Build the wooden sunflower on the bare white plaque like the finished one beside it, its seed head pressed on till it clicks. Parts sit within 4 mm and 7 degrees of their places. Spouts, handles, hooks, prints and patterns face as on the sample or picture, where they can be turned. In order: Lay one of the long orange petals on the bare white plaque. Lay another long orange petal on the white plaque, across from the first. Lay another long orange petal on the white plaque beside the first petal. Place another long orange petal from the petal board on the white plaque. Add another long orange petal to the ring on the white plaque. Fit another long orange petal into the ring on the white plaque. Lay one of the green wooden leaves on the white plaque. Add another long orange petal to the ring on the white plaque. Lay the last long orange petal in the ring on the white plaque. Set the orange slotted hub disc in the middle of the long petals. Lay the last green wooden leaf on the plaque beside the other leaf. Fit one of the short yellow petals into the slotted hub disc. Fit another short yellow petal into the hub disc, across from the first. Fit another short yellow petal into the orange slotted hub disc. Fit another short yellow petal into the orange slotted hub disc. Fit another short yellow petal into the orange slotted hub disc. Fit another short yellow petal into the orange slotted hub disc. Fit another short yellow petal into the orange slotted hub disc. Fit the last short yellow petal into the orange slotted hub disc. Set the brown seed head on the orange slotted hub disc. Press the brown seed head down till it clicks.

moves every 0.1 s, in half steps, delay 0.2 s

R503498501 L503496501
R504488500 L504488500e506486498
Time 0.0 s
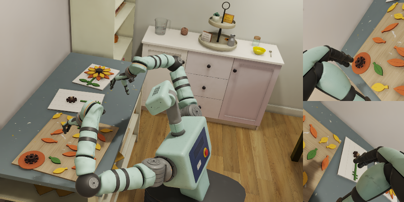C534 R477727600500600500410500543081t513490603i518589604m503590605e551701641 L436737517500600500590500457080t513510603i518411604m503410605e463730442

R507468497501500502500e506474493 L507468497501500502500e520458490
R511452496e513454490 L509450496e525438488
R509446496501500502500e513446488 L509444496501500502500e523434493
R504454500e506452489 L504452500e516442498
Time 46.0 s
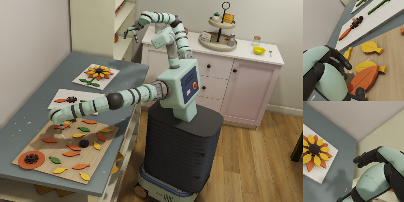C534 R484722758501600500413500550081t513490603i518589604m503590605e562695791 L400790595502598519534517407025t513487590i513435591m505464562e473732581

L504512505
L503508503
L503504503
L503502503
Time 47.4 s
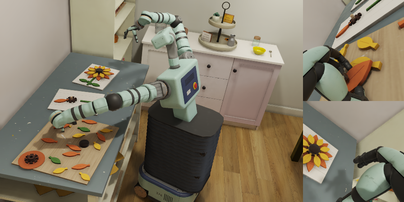C534 R484722758501600500413500550081t513490603i518589604m503590605e562695791 L400794596502598519534517408019t513483590i514438591m505464562e472733581

Lt500499500i500504501
Lt500501500i500501500
Lt500499499i500502499m500500497
hold
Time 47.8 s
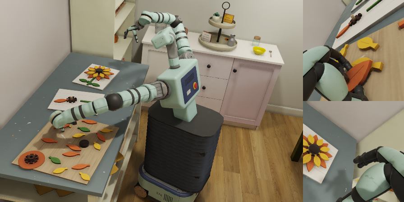C534 R484722758501600500413500550081t513490603i518589604m503590605e562695791 L400794596502598520534518408018t513483590i514441591m505464562e472733581

L503500501t501496499i501504500m500500497
Lm500500497
hold
Li500504500m500500497
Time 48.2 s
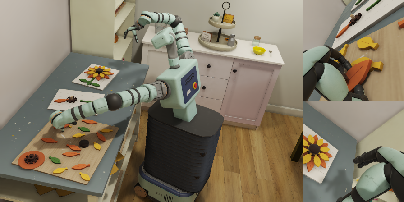C534 R484722758501600500413500550081t513490603i518589604m503590605e562695791 L400794596502598520534518408017t514482590i514441590m505463559e472733581

L504494500t500498500
L504488500496500501500m500500498
L503480501490500502500
L503476503484500502500
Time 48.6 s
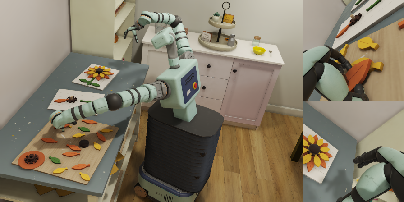C534 R484722757501600500413500550081t513490603i518589604m503590605e562695791 L400793596502598517534516407017t514481591i514441591m505463555e473733581

L504476505479500502500
L504476505477498503500m500499499
L503480503484498502500
hold
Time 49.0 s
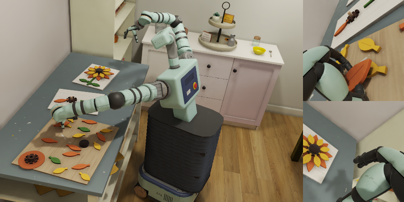C534 R484722758501600500413500550081t513490603i518589604m503590605e562695791 L400788596500600502535502406017t514481591i514441591m505463555e476728579

hold
hold
hold
L506496515
L508496531500502500500
